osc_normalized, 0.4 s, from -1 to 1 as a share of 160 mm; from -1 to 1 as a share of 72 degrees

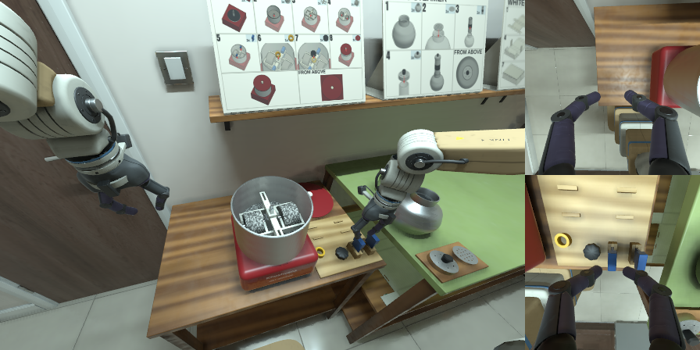R 346 -417 124, 0 0 -100, 0 -100 0, 30, tips 0 -23 146, 0 23 147. L 420 162 326, 24 2 -97, 3 -100 -2, 35, tips 0 26 146, 0 -26 147. Base. Head -14 38. Camera 111 -23 616, 76 -19 -62, -24 -97 0

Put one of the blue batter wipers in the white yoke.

[0.004, -0.001, -0.181, -0.005, 0.005, 0.008, 0.52, 0.000, 0.000, 0.000, 0.000, 0.000, 0.000, 0.000, 0.000, 0.000, 0.000, 0.000, 0.000, 0.43, 0.000, 0.000, 0.000, 0.000, 0.000, 0.000, 0.000, 0.000, 0.000, 0.000, 0.000]
